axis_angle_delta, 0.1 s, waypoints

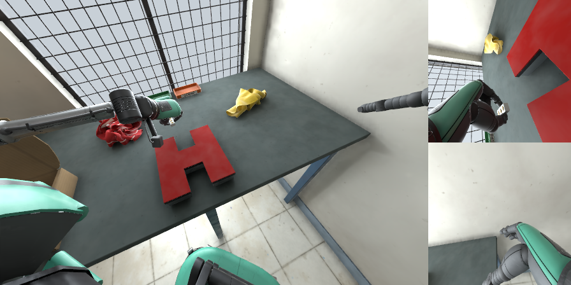R 493 -177 236, 67 30 -68, 40 -92 0, 96, tips 15 -12 123, 21 106 124, 4 106 125, -13 107 122, -28 104 102. L 506 371 62, 31 48 -82, -84 54 0, 6, tips 15 -32 124, 16 -60 125, 6 -45 63, -10 -43 56, -22 -42 51. Base. Head 22 36. Camera 186 33 408, 58 31 -75, 37 -93 -9

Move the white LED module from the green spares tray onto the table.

right position: 0.0 0.0 0.0
left position: -1.7 -1.7 -3.7; rotation: -0.29 0.50 -0.81 0.5; gripper: 0.0; thumb: 0.1 -1.2 -0.4; index: 0.2 1.2 -0.4; middle: 0.0 0.0 0.0; ring: 0.0 0.1 0.1; little: 0.0 0.0 0.0
base: 0.0 0.0 -0.1
head: -0.5 -0.1
